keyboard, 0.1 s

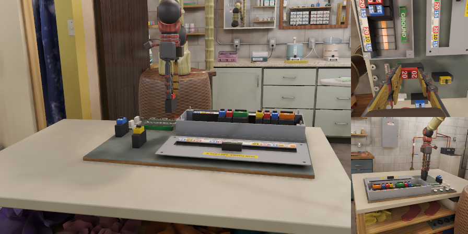R -24 242 1291, -1 100 0, -26 -1 -97, 39. Camera 410, -1 25 97, 100 3 0

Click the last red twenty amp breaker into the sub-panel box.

> d25 w10 x9
